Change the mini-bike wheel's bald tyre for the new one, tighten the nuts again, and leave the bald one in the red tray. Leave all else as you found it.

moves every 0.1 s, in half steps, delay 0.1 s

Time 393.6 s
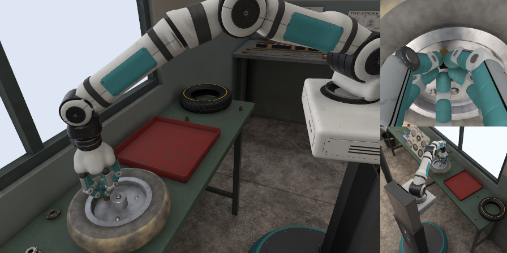C531 R430625386500600500598500481014t500484647i514495646m509512647r491512647l486495646e521518405

R504500501499562502500r499502500
R502500501500536500500l499500500
R502502501i501500500
R504506501
R504508501500500500500
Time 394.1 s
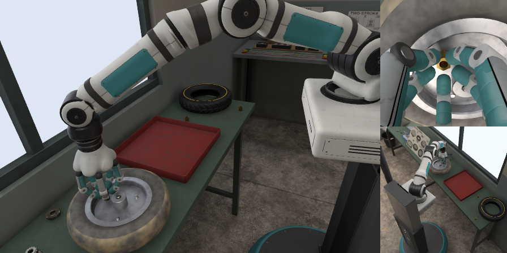C531 R430626386500600500585500448021t500481647i517494647m511515646r489515647l483494647e521518404

R504508501
R502506501
R502506501
R502504501
hold
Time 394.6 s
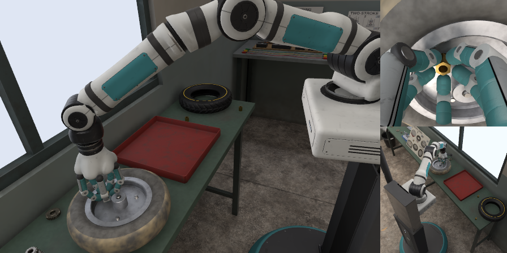C531 R430628386500600500585500448020t500483646i518494647m511514646r489515647l483494647e520520404

hold
Rt500501501i497501500m498500501r502498500l503501500
Rt500504501i495502500m497498501r503495500l505502500
Rm497497501l505502500
Rt500500499i495502500m496496500r501498500l505502500
Rt500504497i494502496m496496496r504495496l506502496
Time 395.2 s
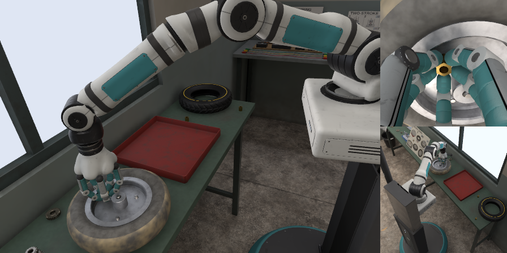C531 R430628386500600500585500448016t500485648i515495647m510513647r491513648l485495648e520520404

Rt500508495i489504493m493491493r507490493l511504493
Rt500512493i485505489m490488489r510486489l515505489
Rt500511494m490489491r509487490
Rt500510495i486505491l514505491
R504498501
